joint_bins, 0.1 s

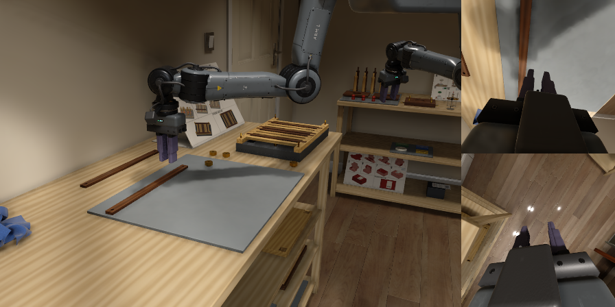R joints -14 8 10 114 -5 -83 3, 409 -377 144, 29 -20 -94, -10 -98 18, 40. L joints 3 1 80 95 -22 -98 -108, 157 631 99, 0 0 -100, -76 -65 0, 19. Torso joints 668. Base. Camera -868 892 469, 87 -38 -32, -40 -92 0

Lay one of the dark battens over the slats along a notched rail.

128 128 128 128 128 128 128 109 128 128 128 128 128 128 128 52 128 137 139 130
